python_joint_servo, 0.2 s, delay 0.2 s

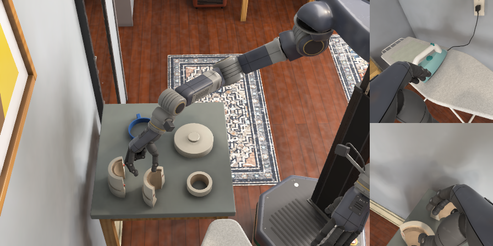R joints 34 59 -53 61 42 -56 45, 716 -234 133, 19 44 -88, 92 -40 0, 42, tips 15 19 124, 24 75 125, 6 75 125, -10 40 66, -21 39 59. L joints 63 74 -54 116 52 -96 66, 496 278 313, 25 -23 -94, -87 -47 -12, 96, tips 15 12 123, 21 -106 124, 4 -106 125, -13 -107 122, -28 -104 102. Torso joints 616. Base. Camera 1090 533 1358, -37 -53 -76, -82 57 0
right.servo_j([0.586, 1.037, -0.917, 1.057, 0.738, -0.981, 0.788])
right.gripper.move(0.042)
right.move_thumb(0.015, 0.019, 0.124)
right.move_index(0.024, 0.075, 0.125)
right.move_middle(0.006, 0.075, 0.125)
right.move_ring(-0.010, 0.040, 0.066)
right.move_little(-0.021, 0.039, 0.059)
left.servo_j([1.101, 1.286, -0.941, 2.031, 0.916, -1.677, 1.154])
left.gripper.move(0.096)
left.move_thumb(0.015, 0.012, 0.123)
left.move_index(0.021, -0.106, 0.124)
left.move_middle(0.004, -0.106, 0.125)
left.move_ring(-0.013, -0.107, 0.122)
left.move_little(-0.028, -0.104, 0.102)
torso.move(0.616)
base.move(0.000, 0.000, 0.000)

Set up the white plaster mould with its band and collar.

right.servo_j([0.557, 0.985, -0.920, 1.007, 0.710, -0.901, 0.780])
right.gripper.move(0.033)
right.move_thumb(0.015, 0.024, 0.124)
right.move_index(0.024, 0.071, 0.125)
right.move_middle(0.006, 0.070, 0.125)
right.move_little(-0.021, 0.039, 0.060)
